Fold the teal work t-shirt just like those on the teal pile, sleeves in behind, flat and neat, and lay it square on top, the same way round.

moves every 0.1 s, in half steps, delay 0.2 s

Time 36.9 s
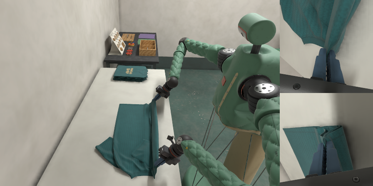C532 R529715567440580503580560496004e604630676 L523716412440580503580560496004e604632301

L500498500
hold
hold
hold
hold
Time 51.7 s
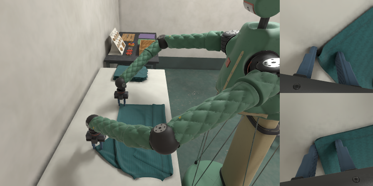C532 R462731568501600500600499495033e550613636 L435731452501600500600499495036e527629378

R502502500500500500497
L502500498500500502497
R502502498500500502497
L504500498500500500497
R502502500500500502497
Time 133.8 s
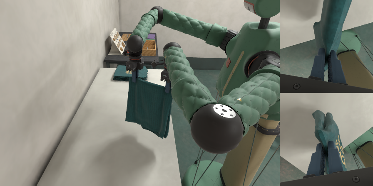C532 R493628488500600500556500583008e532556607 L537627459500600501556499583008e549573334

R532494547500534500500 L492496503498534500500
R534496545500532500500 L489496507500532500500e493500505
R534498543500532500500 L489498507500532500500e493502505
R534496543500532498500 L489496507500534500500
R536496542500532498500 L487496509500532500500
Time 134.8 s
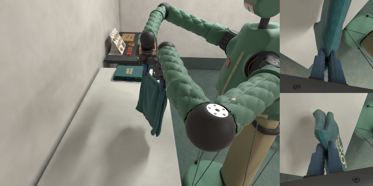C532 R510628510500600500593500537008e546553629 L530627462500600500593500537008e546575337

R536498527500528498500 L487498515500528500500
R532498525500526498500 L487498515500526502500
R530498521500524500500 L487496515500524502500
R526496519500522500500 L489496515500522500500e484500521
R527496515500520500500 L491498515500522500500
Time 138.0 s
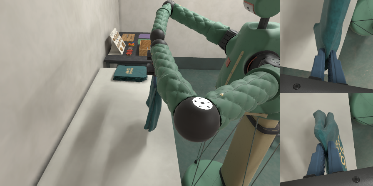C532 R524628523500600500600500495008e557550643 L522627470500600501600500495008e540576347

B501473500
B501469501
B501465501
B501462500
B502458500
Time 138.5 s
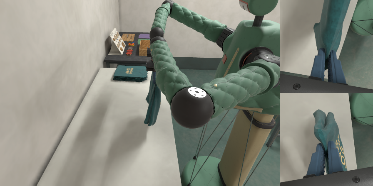C532 R524628534500600500600500495008e557550656 L522627482500600500600500495008e540576360

B502456500
L502498504 B502453500
B502449500
B502447500
B502445500
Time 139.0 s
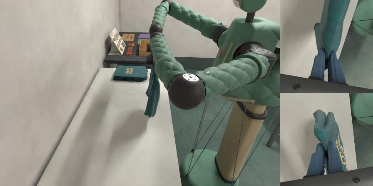C532 R524628558500600500600500496008e557550678 L522627506500600500600500495008e541576382

B502443500
B503441500
B503438501
B503438501
B502436500
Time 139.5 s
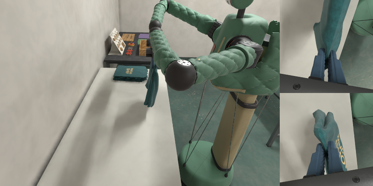C532 R525628588500600500600500496008e557550708 L523627536500600500600500495008e541576412

B502436500
B503435500
B503435500
B502435500
B502435501
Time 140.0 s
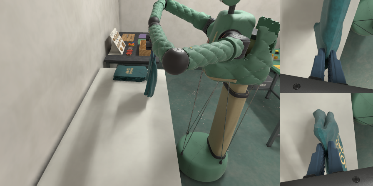C532 R525628622500600500600500496008e557550742 L523627570500600500600500496008e541576446

B503436501
B503437500
B503437500
B502440501
B502440500
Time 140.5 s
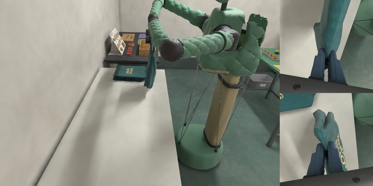C532 R525628653500600500600500496008e557550777 L523627601500600500600500496008e542576480

B502443500
B503445500
B503447501
B502449500
B502451500
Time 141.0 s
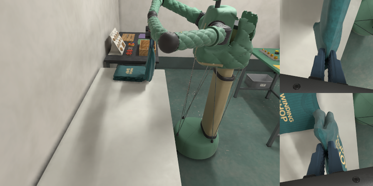C532 R525628688500600500600500496008e557550808 L523627636500600500600500496008e542576511

B502456500
B501459500
B501461501
B502465501
B502468500
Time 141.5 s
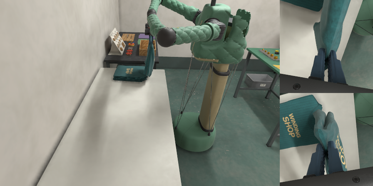C532 R524628713500600500600500496008e557550833 L523627661500600500600500496008e542576536

B501472500
B501476500
B501481500
B500485500
B500488500
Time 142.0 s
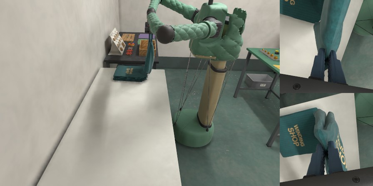C532 R524628729500600500600500496008e556550849 L523627677500600500600500496008e542576552

B500492500
hold
hold
hold
hold
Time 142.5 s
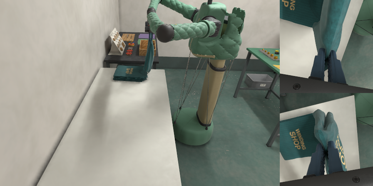C532 R525628735500600500600500496008e556550854 L523627682500600500600500496008e542576558

hold
hold
hold
hold
hold
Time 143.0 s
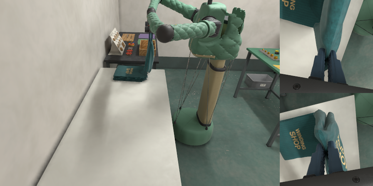C532 R524628734500600500600500496008e557550854 L523627682500600500600500496008e542576558

hold
hold
R515506491 L511506491500502500500
R524514482500502500500 L520516482
R526520480500504500500 L520522480500502500500
R521524486 L516526483500504500500
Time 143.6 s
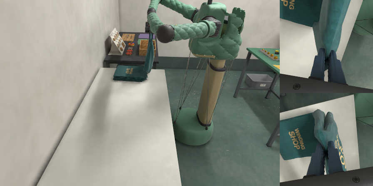C532 R525629734500600500600500496008e556550854 L524628681500600500600500496008e543576557

R513532493 L511532493
R506538499500502500500 L506536499
R496530502e487516491 L498530502
R486520503 L486522503
R472512503 L472512503
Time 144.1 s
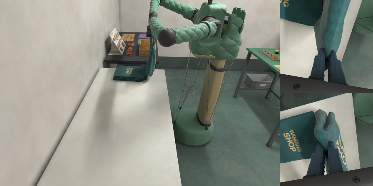C532 R529638730500600500600500494008e552554851 L527637678500600500600500494008e545581554

R459510504 L459508504
R453510504 L453510504
R453514504 L453514504e486504517
R458518502e485516487 L458518502e487506515
R464520503e483514484 L462518502500500500500
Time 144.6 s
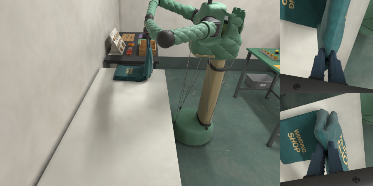C532 R519642731501600500600499494008e550557850 L517642679501600500600499494008e544584555

R466522503500500500500 L466524503
R468530503500500498500 L468532503498500498500
R468534503500500496500 L468534503498500498500
R466536503 L466534503500502498500
R466536503500500498500 L466534501500500498500
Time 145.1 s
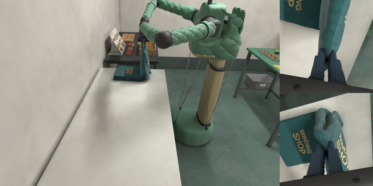C532 R509649732502600500600498494008e548561848 L506649679502600499600498494008e541586558

R468532503500500498500e480524478 L468534501500500496500
R468532503500500498500e480524478 L470532503
R468532501498500498500e480530478 L468532503500502498500
R468532501498500496500e480528478 L468532503500500498500
R468534503e480530478 L468534503500500496500
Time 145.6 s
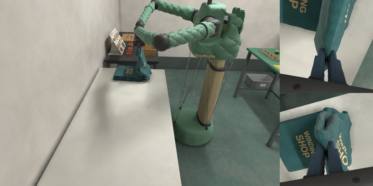C532 R500658732505600500600495494008e544567844 L497658680505600500600495494007e539592562

R468534503500502498500 L468532503498500496500
R470532503500502498500 L468530503
R470530503500500496500 L468530503500500498500
R470530503500500496500 L470530501500500496500
R470528501500500496500 L472530501500500496500
